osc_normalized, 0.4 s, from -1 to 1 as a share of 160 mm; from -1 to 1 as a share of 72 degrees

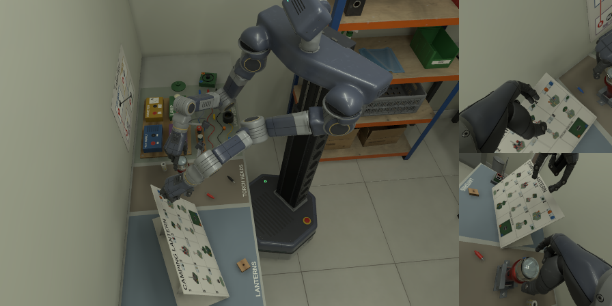R 495 -186 202, 2 1 -100, 88 48 3, 51, tips 15 1 124, 15 89 126, 7 44 69, -10 40 61, -22 40 55. L 615 -6 298, 0 0 -100, -79 61 0, 50, tips 15 -14 124, 24 -79 125, 6 -80 126, -10 -40 66, -21 -39 59. Base. Camera 871 578 1379, -38 -45 -81, -77 64 0

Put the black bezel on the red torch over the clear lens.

[-0.003, 0.002, 0.032, 0.000, 0.000, 0.000, 0.00, 0.000, 0.012, 0.000, 0.000, 0.000, 0.000, 0.000, -0.001, 0.014, 0.003, -0.008, 0.015, -0.004, 0.002, 0.020, 0.000, 0.000, 0.000, 0.000, 0.000, 0.000, -0.05, 0.000, 0.000, 0.000, 0.000, 0.000, 0.000, 0.000, 0.000, 0.000, 0.000, 0.000, 0.000, 0.000, 0.000, 0.000, 0.000, 0.000, 0.000]
